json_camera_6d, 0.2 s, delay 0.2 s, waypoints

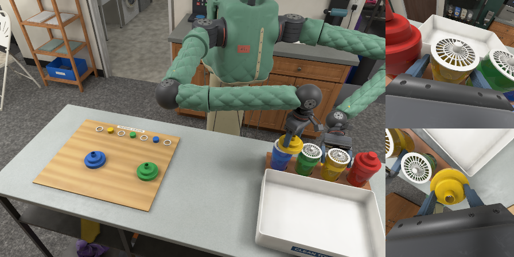R 393 44 1079, -2 73 68, -77 42 -47, 65. L 600 142 1144, -24 86 -44, -97 -18 18, 92. Base. Camera 987, 1 -74 -67
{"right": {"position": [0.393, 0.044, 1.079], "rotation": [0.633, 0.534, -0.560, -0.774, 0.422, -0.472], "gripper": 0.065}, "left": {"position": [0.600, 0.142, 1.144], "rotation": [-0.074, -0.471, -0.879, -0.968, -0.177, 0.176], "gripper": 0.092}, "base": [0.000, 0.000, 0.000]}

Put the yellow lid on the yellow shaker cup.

{"right": {"position": [0.491, 0.047, 1.066], "rotation": [0.689, 0.493, -0.532, -0.725, 0.460, -0.513], "gripper": 0.055}, "left": {"position": [0.600, 0.142, 1.144], "rotation": [-0.078, -0.473, -0.878, -0.967, -0.178, 0.182], "gripper": 0.092}, "base": [0.000, 0.000, 0.000]}
